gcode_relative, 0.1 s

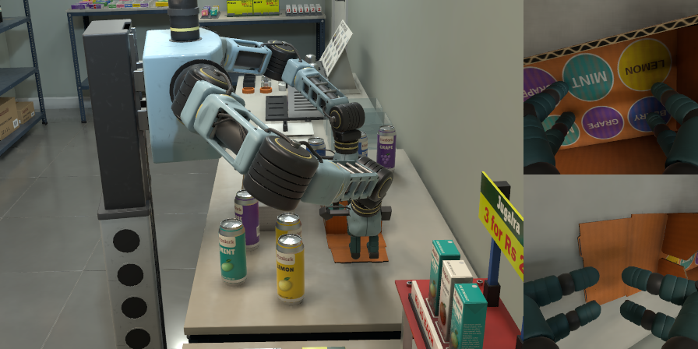R 386 -179 39, 7 48 -87, 12 86 49, 18, tips 19 -17 108, 19 17 107, -19 16 107, -19 -17 107. L 430 105 16, 0 0 -100, 37 93 0, 82, tips 18 48 131, 19 -50 131, -19 -48 131, -19 48 131. Base. Camera 24 -1410 699, 12 92 -36, 99 -14 -3

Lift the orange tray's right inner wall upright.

T1 G91 G1 X0.1 Y0.4 Z-5.4 A0.0 B0.0 C0.0 S14.7
T1 M100 (index) 0.0 -1.2 0.1
T1 M100 (ring) 0.0 0.9 0.1
T2 G91 G1 X0.0 Y0.0 Z0.0 A0.0 B0.0 C0.0 S82.9
